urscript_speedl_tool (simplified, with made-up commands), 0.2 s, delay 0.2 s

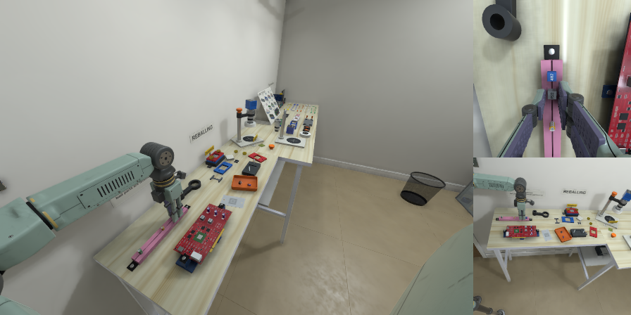R -229 485 407, 0 100 0, 90 0 -43, 19. Base. Camera 521, 0 52 86, 100 0 0

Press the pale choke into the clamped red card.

speedl(in_tool([0.000, 0.000, 0.000, 0.00, 0.00, 0.00]), a=5)
rq_move(254)
set_base([0.000, 0.000, 0.00])
